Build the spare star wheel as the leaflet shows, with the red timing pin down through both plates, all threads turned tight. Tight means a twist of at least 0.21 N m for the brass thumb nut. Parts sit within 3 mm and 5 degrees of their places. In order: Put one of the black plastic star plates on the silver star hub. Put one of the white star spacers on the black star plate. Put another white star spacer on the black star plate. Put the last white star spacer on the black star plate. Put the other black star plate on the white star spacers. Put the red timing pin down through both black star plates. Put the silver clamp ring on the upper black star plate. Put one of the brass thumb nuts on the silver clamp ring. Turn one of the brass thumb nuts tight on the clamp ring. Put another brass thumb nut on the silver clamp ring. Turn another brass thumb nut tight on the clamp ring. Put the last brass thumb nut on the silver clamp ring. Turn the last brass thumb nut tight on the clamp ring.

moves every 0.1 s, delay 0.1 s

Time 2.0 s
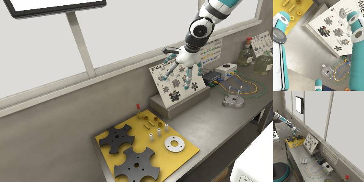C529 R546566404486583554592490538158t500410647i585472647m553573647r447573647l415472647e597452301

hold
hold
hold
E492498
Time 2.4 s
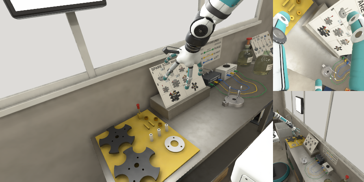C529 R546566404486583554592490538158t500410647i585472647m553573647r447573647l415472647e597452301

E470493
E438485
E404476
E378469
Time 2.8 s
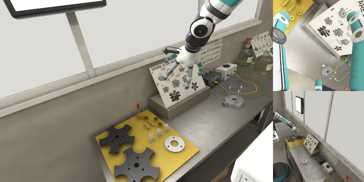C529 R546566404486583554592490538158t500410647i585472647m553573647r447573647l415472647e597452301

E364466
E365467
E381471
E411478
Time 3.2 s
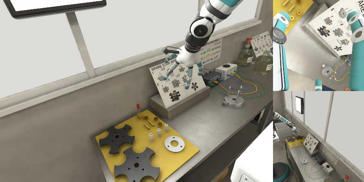C529 R546566404486583554592490538158t500410647i585472647m553573647r447573647l415472647e597452301

E447487
hold
hold
hold
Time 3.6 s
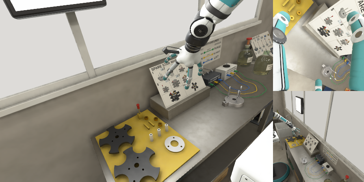C529 R546566404486583554592490538158t500410647i585472647m553573647r447573647l415472647e597452301

hold
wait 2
R493503496499499500500
R483506491497497501500
R471510486496495501500
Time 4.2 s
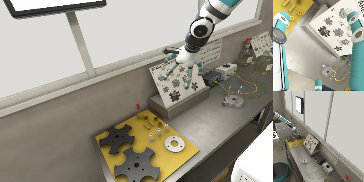C529 R545566404486583554592491538158t500410647i585472647m553573647r447573647l415472647e596452302

R463513481495493501500
R460516478494492501500
R460516476494492502500
R462516474494493502500
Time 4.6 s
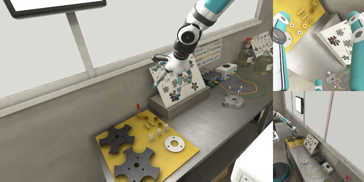C529 R530572396481587546588495547158t500410647i585472647m553573647r447573647l415472647e592453306

R463516472494493501500
R464515471494492501500
R465516469494492501500
R467516468494493501500
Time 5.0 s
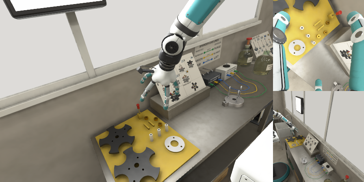C529 R513579384475590536582500557158t500410647i585472647m553573647r447573647l415472647e584454311

R468516466494493500500
R470515464494493500500
R471515463495493501500
R474515462495493500500
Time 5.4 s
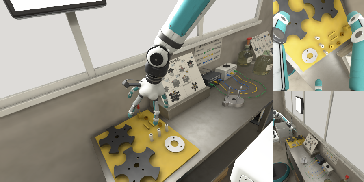C529 R498587369472593526576505565158t500410647i585472647m553573647r447573647l415472647e575457313

R476515463495494500500
R480513467495495500500
R485511472496495500500
R490507480497496500500
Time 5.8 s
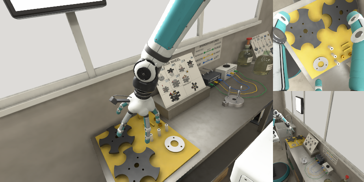C529 R487594353471594517570509571158t500410647i585472647m553573647r447573647l415472647e567459313

R494504487498498500500
R498501494
hold
hold
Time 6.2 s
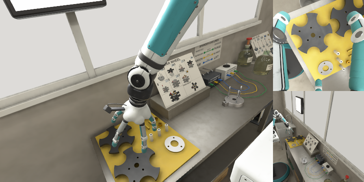C529 R483596347471595513568510573158t500410647i585472647m553573647r447573647l415472647e564461312

R502499500
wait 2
R503499499
R503498499
hold
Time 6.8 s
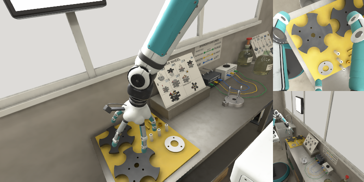C529 R483596347471595513568511573158t500410647i585472647m553573647r447573647l415472647e564461312

hold
hold
R502501500
R502505500e500506500
R502511500e500513500
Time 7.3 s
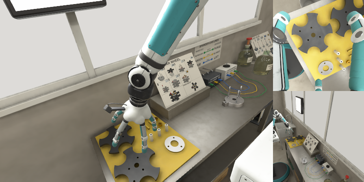C529 R483596347471595513568511573158t500410647i585472647m553573647r447573647l415472647e564461312

R501517500e500519500
R501522500e498522501
R501525499e497523501
R502523499e498522501
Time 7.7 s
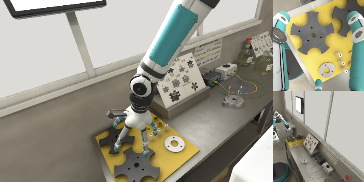C529 R483604347471595513568511573158t500410647i585472647m553573647r447573647l415472647e564468312

R502521500e499521501
R502519500e500521501
R501519500e500521500
R501519500e500521500
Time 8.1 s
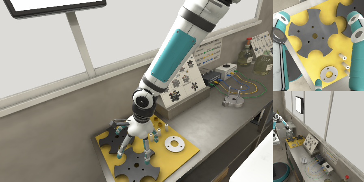C529 R484614347471595513568511573158t500410647i585472647m553573647r447573647l415472647e563477312

R501520500e500521500
R501519500e500521500
R502520500e500521500
R502519500e500521500
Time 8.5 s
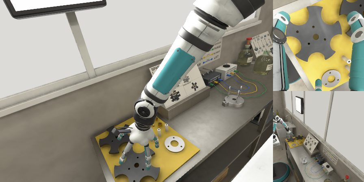C529 R483623347471595513568511573158t500410647i585472647m553573647r447573647l415472647e563487312

R502520499e500521500
R501519499e500521500
R501517500e501520499
R501512500e504518498
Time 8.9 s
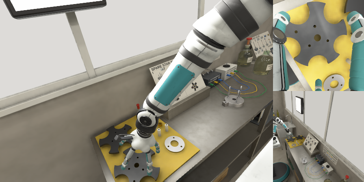C529 R484632347471595513568511573158t500410647i585472647m553573647r447573647l415472647e563496312

R501506500e503511499
hold
hold
hold
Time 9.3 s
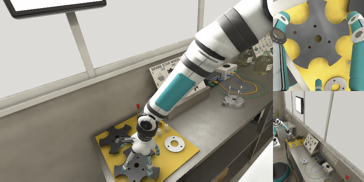C529 R483635347471595513568511573158t500410647i585472647m553573647r447573647l415472647e565500312

hold
hold
R499505501498500497500t500503500i497501500m498497500r502497500l503501500
R495511502496500493500t500505500i495502500m497496500r503496500l505502500
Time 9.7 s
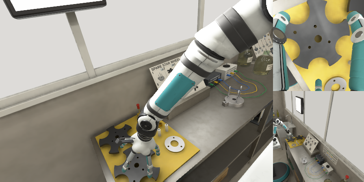C529 R483636347471595513568511573158t500410647i585472647m553573647r447573647l415472647e564500312

R489518504495500489500
R486522505494499486500t500504500i496501500m498497500r502497500l504501500
R487524505493499486500t500508502i488504503m493490503r507490503l512504503
R489524504494500488500t500499500i499500500m500499500r500499500l501500500
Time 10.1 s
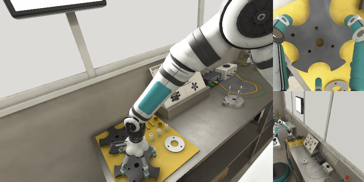C529 R479645348489599505569504573152t500416647i579474647m549568647r451568647l421474647e553507317

R493523503497500492500t500500501i498501500m499498500r501498500l502501500
R497520501499500496500t500512502i482506502m489484502r511484502l518506502
R500516500499500499500t500500499i503499499m501502499r499502499l497499499
R501512500
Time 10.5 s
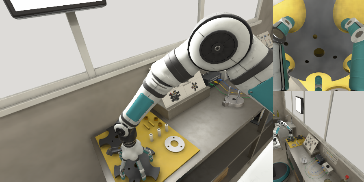C529 R476654349500600500569500572132t500423649i569478649m543558649r457558649l431478649e542517322

R502507500m507511497r493511497
Rl494498498
Rm501502499r499502499
hold
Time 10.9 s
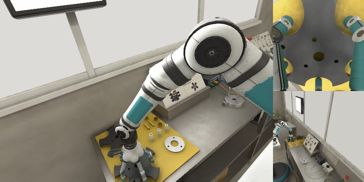C529 R476657349500600499569501573150t500417647i578475647m549568646r451567647l421474647e540520322

Rt500506500i499500500m499498500r501498500l501500500
R502500500501500500500t500510500i496501500m497496500r503496500l505501500
Rt500512500i493502500m495493500r505493500l508503500
Rt500509500i491503500m494492500r506492500l510503500
R501499500500501500500i490503500m494491500r506491500l510504500
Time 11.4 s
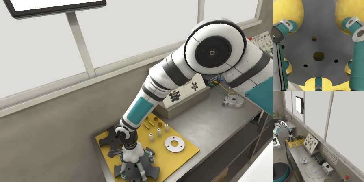C529 R476657349500600500569500573132t500428647i572476647m544561647r456561647l428477647e540519322

Rt500498500i490503499m494491500r506491500l511504500
Rt500499501i494502501m495492501r505493501l508503501
Rt500515502i474509500m482476500r517476500l527509500
Rt500531499i454516493m470460492r529460492l547516492
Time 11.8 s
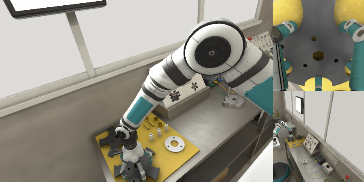C529 R476658350500600500569500572128t500427647i568477647m543558646r458557646l432477646e540520322

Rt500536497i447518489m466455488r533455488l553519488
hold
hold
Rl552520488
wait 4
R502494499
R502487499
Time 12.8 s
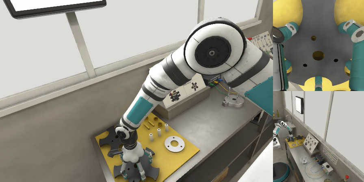C529 R476657350500600500569500572124t500429648i567478647m542556647r460556647l434477647e540520322

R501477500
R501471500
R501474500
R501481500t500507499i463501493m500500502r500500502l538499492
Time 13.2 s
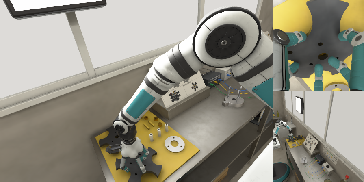C529 R476648349500600500569500572046t500452647i560493648m513518638r487518638l440495647e544515321

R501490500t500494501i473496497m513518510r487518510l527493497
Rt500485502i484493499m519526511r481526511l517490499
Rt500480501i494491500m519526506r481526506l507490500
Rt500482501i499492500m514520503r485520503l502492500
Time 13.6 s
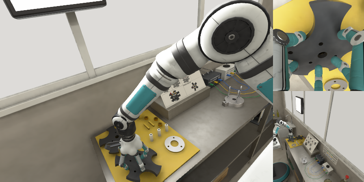C529 R476645350500600500569500572075t500445648i560487648m524533646r476533647l441487648e546513320

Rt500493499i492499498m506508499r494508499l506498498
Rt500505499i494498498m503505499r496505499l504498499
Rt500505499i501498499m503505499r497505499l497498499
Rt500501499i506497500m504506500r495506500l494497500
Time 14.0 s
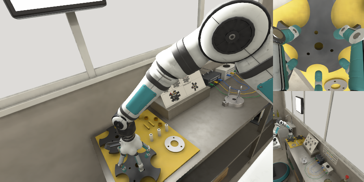C529 R476645349500600500569500572102t500437647i554483646m533546647r467546647l446483647e546513320

hold
Rl497499500
Rt500498500i503499500m502502500r499502500l497499500
Rt500495500i505498500m504504500r497504500l494498500
Rt500492500i508498500m505507500r495507500l492497500
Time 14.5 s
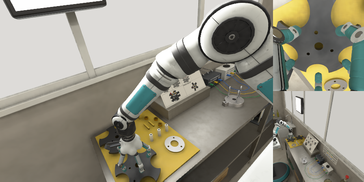C529 R476645350500600500569500572112t500436647i561480647m537552647r462552647l439480647e546513320

R502499500500501500500t500489500i510497500m507509500r494509500l490497500
Rt500489500i511497500m507510500r493510500l489497500
R502499500500501500500t500487500i512496500m507510500r493510500l489497500
Rl492497500
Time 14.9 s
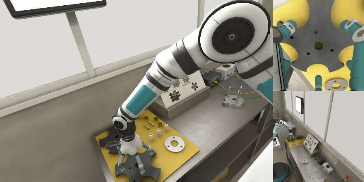C529 R477645350500600500570500571141t500421647i574476647m546563647r454563647l426476647e546513320

R502499500m503504499r497504499
R502499500500501500500t500499500
Rt500501500
R502499499
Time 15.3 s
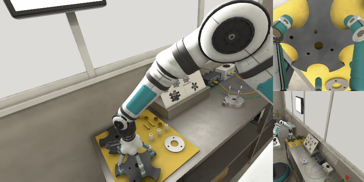C529 R477645350500600500571500570151t500416647i579474647m549567647r451567647l421474647e546513320

hold
R502499500500501500500
hold
hold
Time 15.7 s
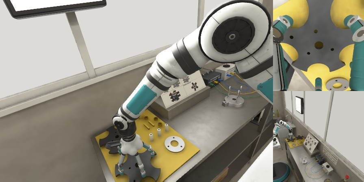C529 R477645350500600500572500570150t500417647i579474647m549567646r451567647l421474647e546513320

hold
hold
R502498500500501501500
hold
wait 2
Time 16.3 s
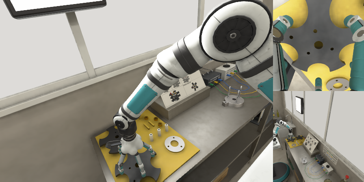C529 R477645350500600500572500569150t500417647i579474647m549567646r451567647l421474647e547513320

R501509499
R502519499500500499500
R502523499
R501520500
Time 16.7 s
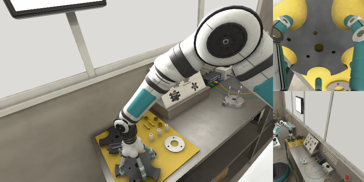C529 R477651350501600500572499569150t500417647i579474647m549567646r451567647l421474647e544515321

R501516500
R502512500
R502507499
hold
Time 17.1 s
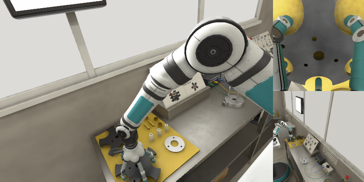C529 R477657350501600500572499569150t500417647i579474647m549567646r451567647l421474647e541519322

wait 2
Rt500504500i497501500m498497500r502497500l502501500
Rt500507500i494502500m496494500r504494500l506502500
Rt500510500i491503500m494491500r506492500l509503500
Rt500509500i490503500m493491500r506491500l510504500
